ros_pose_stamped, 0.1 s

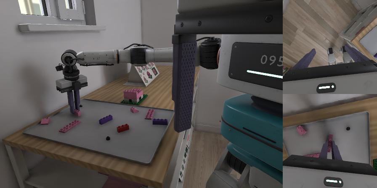R 501 -647 33, 5 -14 -99, -94 -35 0, 14. L 428 104 263, 0 0 -100, 0 -100 0, 128. Base. Camera 582 201 386, -44 -83 -34, -88 48 -3
right_pose: {position: {x: 0.5015, y: -0.6465, z: 0.0326}, orientation: {x: 0.819, y: -0.568, z: 0.059, w: 0.042}}
right_gripper: {position: 0.0145}
left_pose: {position: {x: 0.4285, y: 0.1042, z: 0.2633}, orientation: {x: 1.000, y: 0.000, z: 0.000, w: 0.000}}
left_gripper: {position: 0.1280}
base: {forward: 0.0000, left: 0.0000, turn_left: 0.000}

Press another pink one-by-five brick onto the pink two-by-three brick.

right_pose: {position: {x: 0.4655, y: -0.6514, z: 0.0456}, orientation: {x: 0.829, y: -0.554, z: 0.058, w: 0.038}}
right_gripper: {position: 0.0005}
left_pose: {position: {x: 0.4282, y: 0.1040, z: 0.2635}, orientation: {x: 1.000, y: 0.000, z: 0.000, w: 0.000}}
